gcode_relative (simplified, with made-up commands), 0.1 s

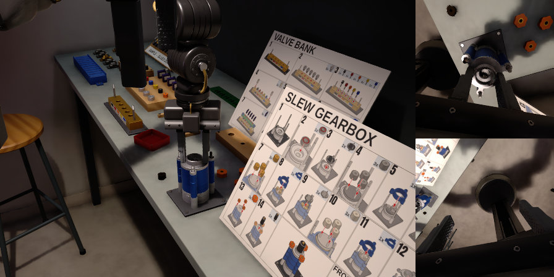R 366 -19 444, 0 0 -100, -25 -97 0, 110. L 422 364 109, 0 0 -100, 99 -15 0, 36. Camera 385 -447 567, 7 89 -46, 100 -9 -1

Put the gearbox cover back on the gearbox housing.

T2 G91 G1 X0.0 Y0.0 Z0.0 A0.0 B0.0 C0.0 S47.1
